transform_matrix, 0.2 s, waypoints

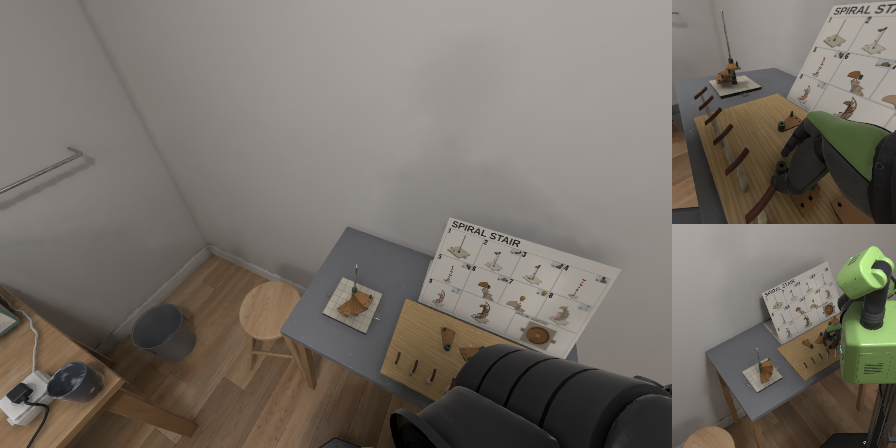R 126 -455 34, 16 44 -89, 93 -36 -1, 18, tips 15 24 124, 15 70 126, 6 43 74, -10 40 66. Base. Head -29 46. Camera 121 -39 831, 61 -33 -72, -48 -88 0
matrix: 0.326 0.932 0.161 0.126 0.824 -0.363 0.435 -0.455 0.464 -0.009 -0.886 0.034; gripper: 0.018; thumb: 0.015 0.024 0.124; index: 0.015 0.070 0.126; middle: 0.006 0.043 0.074; ring: -0.010 0.040 0.066
base: 0.000 0.000 0.000
head: -0.499 0.801

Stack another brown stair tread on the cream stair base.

matrix: 0.325 0.930 0.172 0.125 0.827 -0.367 0.426 -0.455 0.459 0.004 -0.888 0.029; gripper: 0.017; ring: -0.010 0.040 0.065
